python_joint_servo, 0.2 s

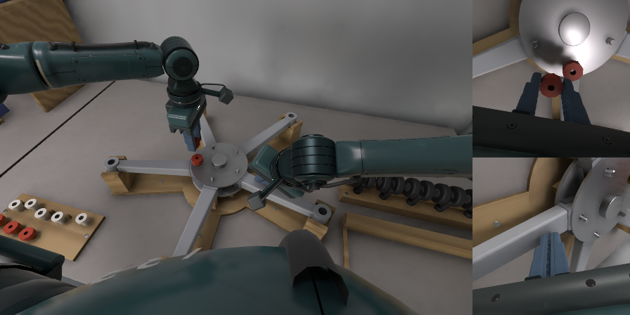R joints 86 22 -105 115 -129 59 -58, 413 41 102, 37 37 -85, 17 88 45, 2. L joints 90 49 -97 102 89 -84 146, 459 224 134, -1 1 -100, -100 -5 1, 29. Torso joints 403. Base. Head 15 49. Camera 102 19 528, 63 17 -75, 26 -97 0
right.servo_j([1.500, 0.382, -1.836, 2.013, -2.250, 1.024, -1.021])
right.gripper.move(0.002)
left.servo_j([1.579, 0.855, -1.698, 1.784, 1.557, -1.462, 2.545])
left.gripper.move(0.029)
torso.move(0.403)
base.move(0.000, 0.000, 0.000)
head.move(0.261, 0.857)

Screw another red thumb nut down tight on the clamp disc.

right.servo_j([1.479, 0.370, -1.853, 1.985, -2.254, 1.015, -1.025])
right.gripper.move(0.006)
left.servo_j([1.558, 0.732, -1.682, 1.655, 1.554, -1.451, 2.719])
left.gripper.move(0.017)
torso.move(0.402)
